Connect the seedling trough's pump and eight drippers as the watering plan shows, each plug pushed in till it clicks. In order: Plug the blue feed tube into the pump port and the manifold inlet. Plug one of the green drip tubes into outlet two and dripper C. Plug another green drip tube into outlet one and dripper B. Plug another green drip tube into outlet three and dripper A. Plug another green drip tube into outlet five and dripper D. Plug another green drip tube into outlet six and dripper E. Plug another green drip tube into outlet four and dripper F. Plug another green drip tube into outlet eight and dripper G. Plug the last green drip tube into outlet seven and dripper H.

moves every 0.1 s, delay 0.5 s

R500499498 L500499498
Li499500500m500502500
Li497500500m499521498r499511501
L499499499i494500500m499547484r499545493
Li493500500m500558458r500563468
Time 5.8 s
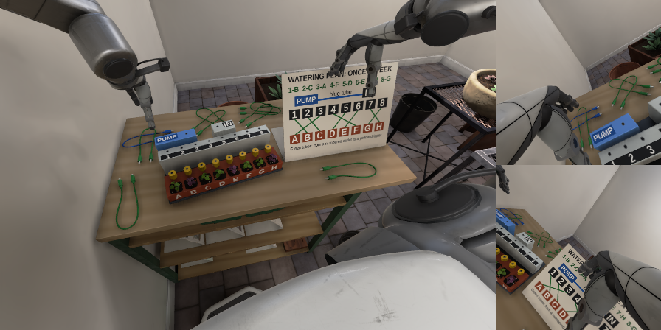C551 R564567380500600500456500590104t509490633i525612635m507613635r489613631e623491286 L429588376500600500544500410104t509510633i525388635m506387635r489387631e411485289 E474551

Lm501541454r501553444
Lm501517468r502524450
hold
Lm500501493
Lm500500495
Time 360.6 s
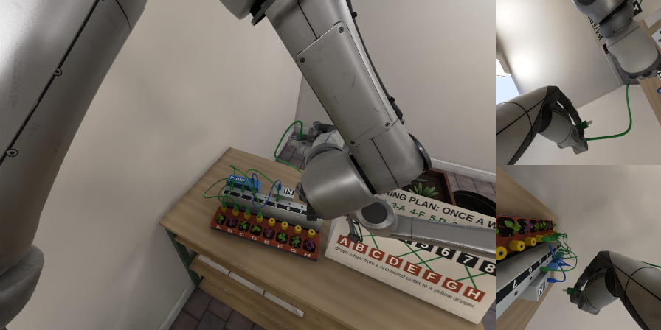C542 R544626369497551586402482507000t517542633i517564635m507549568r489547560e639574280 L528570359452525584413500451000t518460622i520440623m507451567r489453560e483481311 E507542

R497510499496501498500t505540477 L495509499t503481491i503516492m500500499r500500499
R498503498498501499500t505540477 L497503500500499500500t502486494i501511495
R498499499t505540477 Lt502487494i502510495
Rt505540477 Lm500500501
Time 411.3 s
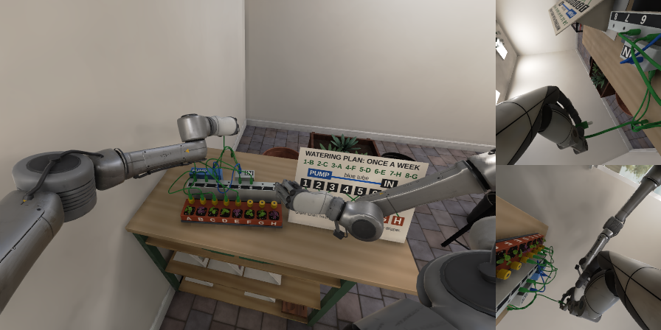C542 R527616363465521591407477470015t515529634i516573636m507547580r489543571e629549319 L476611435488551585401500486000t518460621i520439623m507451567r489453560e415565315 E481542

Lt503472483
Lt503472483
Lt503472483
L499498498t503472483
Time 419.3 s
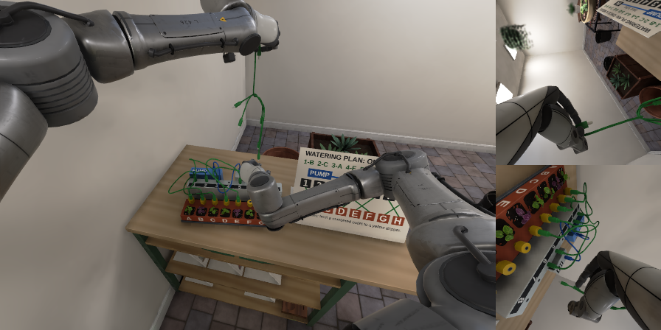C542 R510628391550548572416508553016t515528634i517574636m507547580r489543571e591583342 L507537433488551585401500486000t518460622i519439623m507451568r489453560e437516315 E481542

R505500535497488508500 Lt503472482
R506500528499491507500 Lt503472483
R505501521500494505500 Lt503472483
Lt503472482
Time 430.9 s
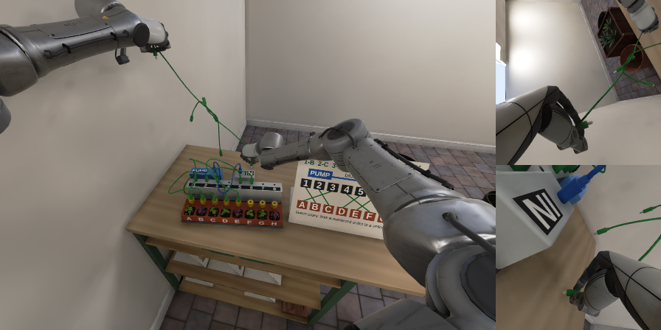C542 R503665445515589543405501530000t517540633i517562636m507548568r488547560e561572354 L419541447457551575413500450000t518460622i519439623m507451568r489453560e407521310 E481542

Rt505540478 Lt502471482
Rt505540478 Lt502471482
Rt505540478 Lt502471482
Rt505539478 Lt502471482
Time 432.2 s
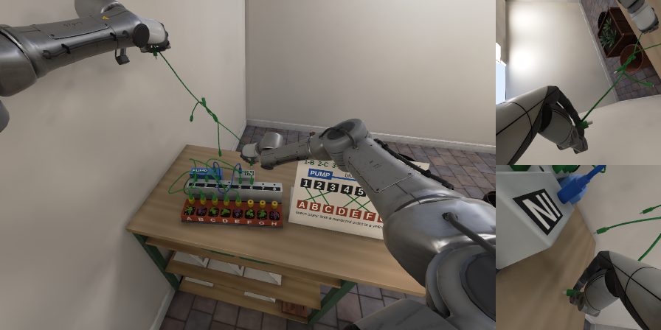C542 R503665445515589543405501530000t517540633i517562636m507548568r488547560e561572354 L419541447457551575413500450000t518460622i519439623m507451568r489453560e407521310 E481542

Rt505539478 L498488496t502471482
Rt505539478 L499488496t502471482
Rt505539478 L499488496t502471482
Rt505539478 L500488495t502471482
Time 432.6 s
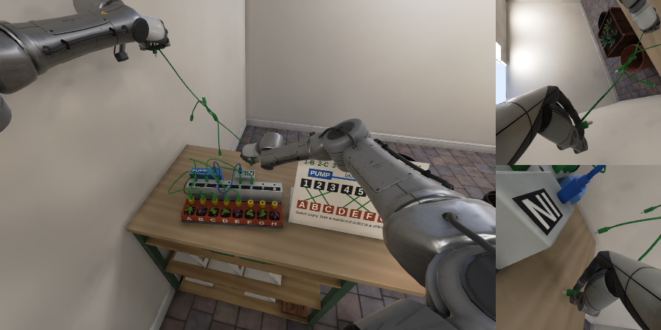C542 R503665445515589543405501530000t517541633i517562636m507548568r488547560e561572354 L419539447457551575413500451000t518460622i519439623m507451568r489453560e408521310 E481542

Rt505539478 L499489495t502471482
Rt505539478 L499488496t502471482
Rt505539478 L499488496t502471482
Rt505539478 L499488495t502471482
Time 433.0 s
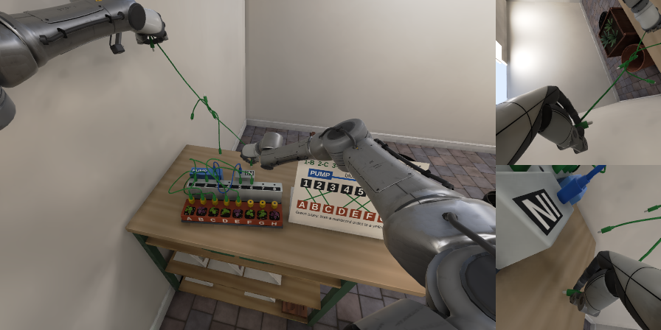C542 R503665445515589543405501530000t517541633i517562636m507548568r488547560e561572354 L419535447457551575413500451000t518460622i519439623m507451568r489453560e410519311 E481542

Rt505539478 L499488495t502471482
Rt505539478 L499490495t502471482
Rt505539478 Lt502471482
Rt505539478 L500499494t502471482
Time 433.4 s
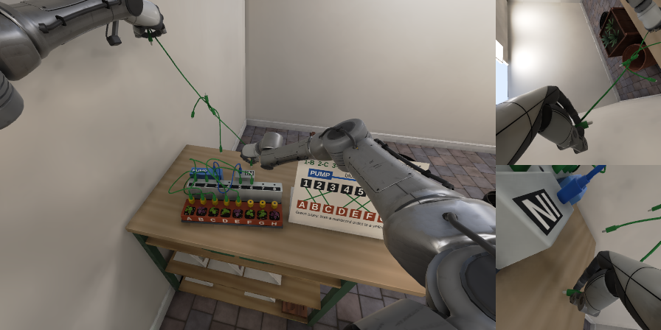C542 R503665445515589543405501530000t517541633i517562636m507548568r488547560e561572354 L418530447457551575413500451000t518460622i519439623m507451568r489453560e413518311 E481542

Rt505539478 Lt502471482
Rt505539478 Lt502471482
Rt505539478 Lt502471482
Rt505539478 Lt502471482
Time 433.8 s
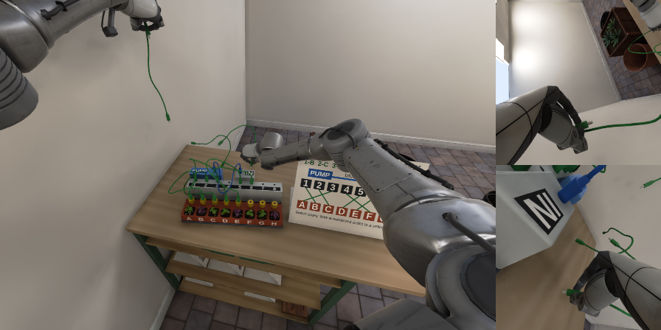C542 R503665445515589543405501530000t517541633i517562636m507548568r488547560e561572354 L418526448457551575413500451000t518460622i519439623m507451568r489453560e418517312 E481542

Rt505539478 L501500493t502471482
Rt505539478 Lt502471482
Rt505539478 Lt502471482
Rt505539478 Lt502471482
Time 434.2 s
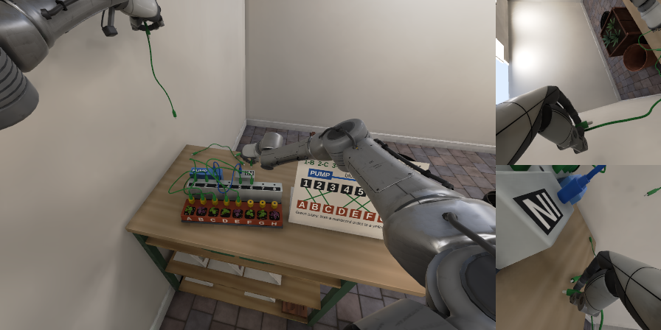C542 R503665445514589543405501530000t517541633i517562636m507548568r488547560e561572354 L418526447457551575413500450000t518460622i519439623m507451568r489453560e418517312 E481542

Rt505539478 Lt501471482
Rt505539478 Lt501471482
Rt505539478 Lt501471482
Rt505539478 Lt501471482
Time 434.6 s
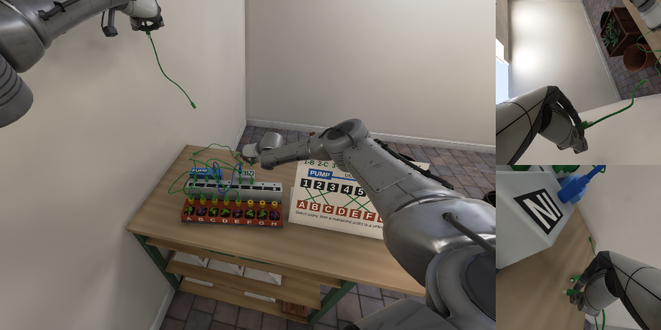C542 R503665445514589543405501530000t517541633i517562636m507548568r488547560e561572354 L418526447457551575413500450000t518460622i519439623m507451568r489453560e416517312 E481542

Rt505539478 Lt501471482
Rt505539478 Lt501471482
Rt505539478 Lt501471482
Rt505539478 Lt501471482
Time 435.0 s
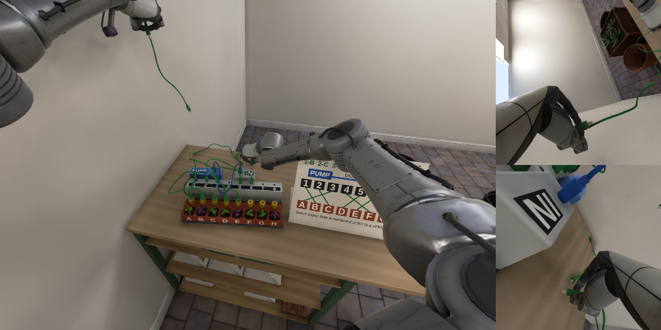C542 R503665445514589543405501530000t517541633i517562636m507548568r488547560e561572354 L418526447457551575413500450000t518460622i519439623m507451568r489453560e416517312 E481542

Rt505539478 Lt501471482
Rt505539478 Lt501471482
Rt505539478 Lt501471482
Rt505539478 Lt501471482
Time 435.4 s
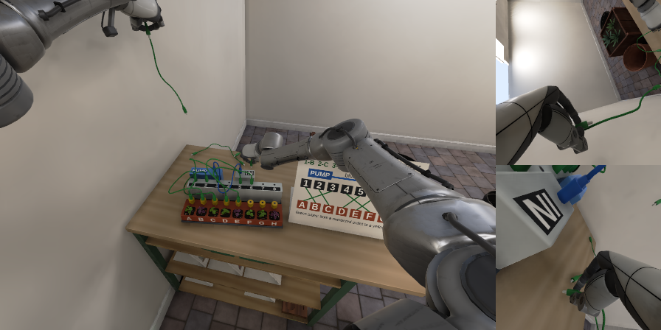C542 R503665445514589543405501530000t517541633i517562636m507548568r488547560e561572354 L418526447457551575413500450000t518460622i519439623m507451568r489453560e416517312 E481542

Rt505539478 Lt501471482
Rt505539478 Lt501471482
Rt505539478 Lt501471482
Rt505539478 Lt501471482
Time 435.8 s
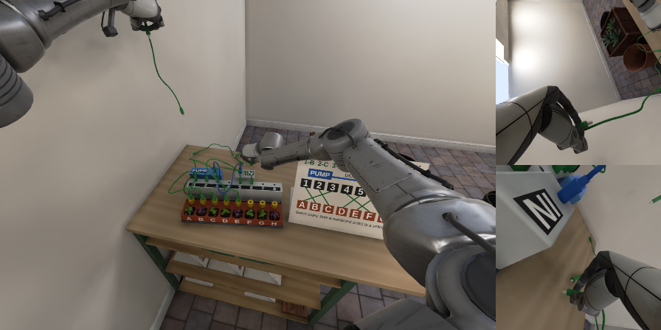C542 R503665445514589543405501530000t517541633i517562636m507548568r488547560e561572354 L418526447457551575413500450000t518460622i519439623m507451568r489453560e416517312 E481542

Rt505539478 Lt501471482
Rt505539478 Lt501471482
Rt505539478 Lt501471482
Rt505539478 Lt501471482
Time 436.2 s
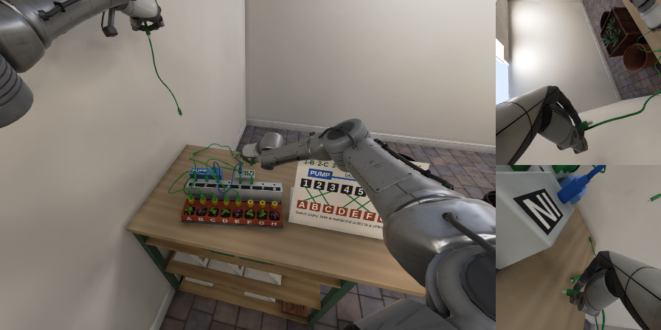C542 R503665445514589543405501530000t517541633i517562636m507548568r488547560e561572354 L418526447457551575413500450000t518460622i519439623m507451568r489453560e416517312 E481542

Rt505539478 Lt501471482
Rt505539478 Lt501471482
Rt505539478 Lt501471482
Rt505539478 Lt501471482
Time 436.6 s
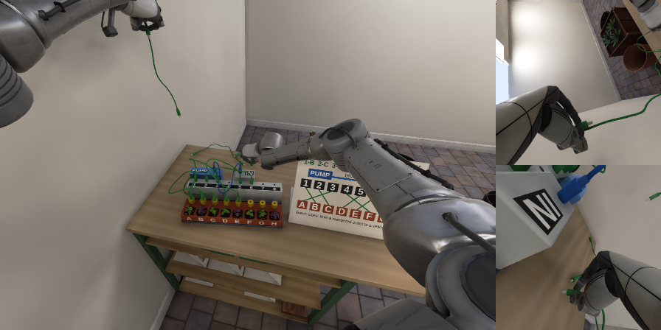C542 R503665445514589543405501530000t517541633i517562636m507548568r488547560e561572354 L418526447457551575413500450000t518460622i519439623m507451568r489453560e416517312 E481542

Rt505539478 Lt501471482
Rt505539478 Lt501471482
Rt505539478 Lt501471482
Rt505539478 Lt501471482
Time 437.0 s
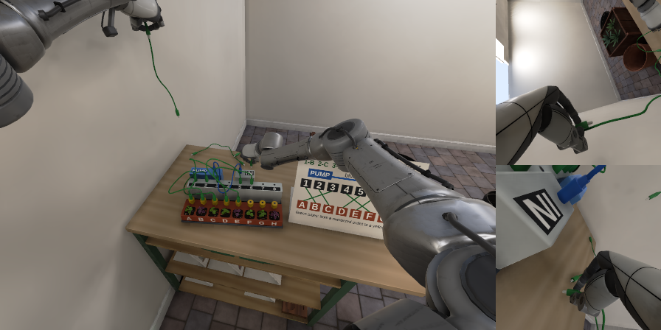C542 R503665445514589543405501530000t517541633i517562636m507548568r488547560e561572354 L418526447457551575413500450000t518460622i519439623m507451568r489453560e416517312 E481542

Rt505539478 Lt501471482
Rt505539478 Lt501471482
Rt505539478 Lt501471482
Rt505539478 Lt501471482
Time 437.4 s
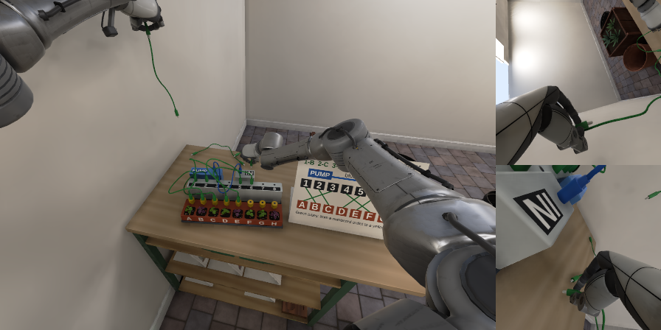C542 R503665445514589543405501530000t517541633i517562636m507548568r488547560e561572354 L418526447457551575413500450000t518460622i519439623m507451568r489453560e416517312 E481542

Rt505539478 Lt501471482
Rt505539478 Lt501471482
Rt505539478 Lt501471482
Rt505539478 Lt501471482
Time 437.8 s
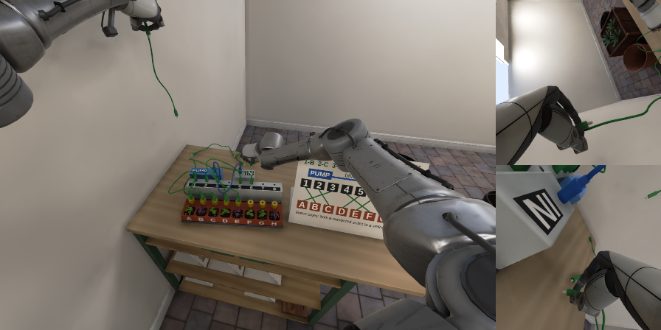C542 R503665445514589543405501530000t517541633i517562636m507548568r488547560e561572354 L418526447457551575413500450000t518460622i519439623m507451568r489453560e416517312 E481542

R499496495499501501500t505539478 Lt501471482
R500488493495505504500t505539478 Lt501471482
R499482491492509506500t505539478 Lt501471482
R495485486489511507500t505539478e494480505 Lt501471482
R489493479488512507500t505539478e494489504 Lt501471482
R485499477488514507500t505539478 Lt501471482
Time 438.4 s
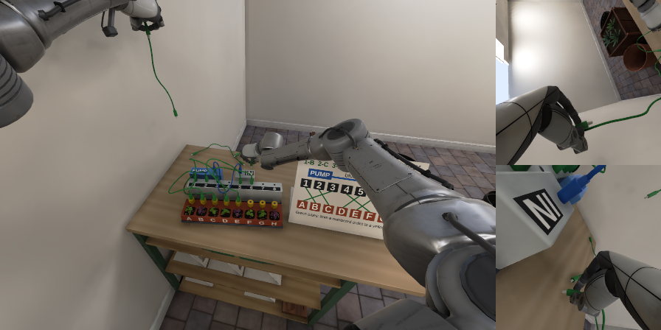C542 R503665445514589543405501530000t517541633i517562636m507548568r488547560e561572354 L418526447457551575413500450000t518460622i519439623m507451568r489453560e416517312 E481542

R484505477488515507500t505539478 Lt501471482
R484508480488514508500t505539478 Lt501471482
R485509483489513509500t505539478 Lt501471482
R488508487490513511500t505539478 Lt501471482
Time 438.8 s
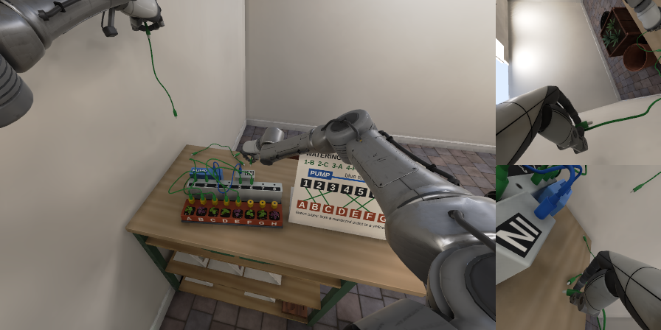C542 R502660443511594532408497540000t517541633i517562636m507548568r488547560e561566355 L418526447457551575413500450000t518460622i519439623m507451568r489453560e416517312 E481542

R490507489491513512500t505539478 Lt501471482
R492507492491513512500t505539478 Lt501471482
R494506494491512512500t505539478 Lt501471482
R496505495491512513500t505539478 Lt501471482
